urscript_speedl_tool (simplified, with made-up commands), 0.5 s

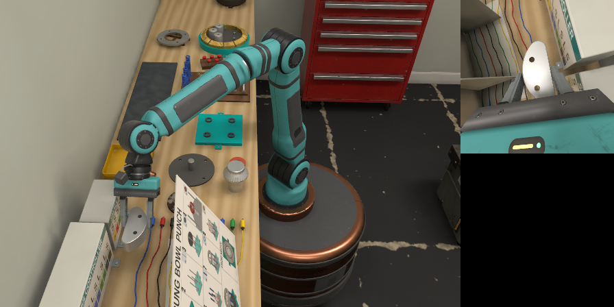R -237 921 747, -4 82 -57, -100 0 7, 54. Camera 1061, 1 67 74, 100 -1 0

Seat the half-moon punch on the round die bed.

speedl(in_tool([-0.209, -0.014, -0.176, 0.00, 0.00, 0.00]), a=5)
rq_move(152)
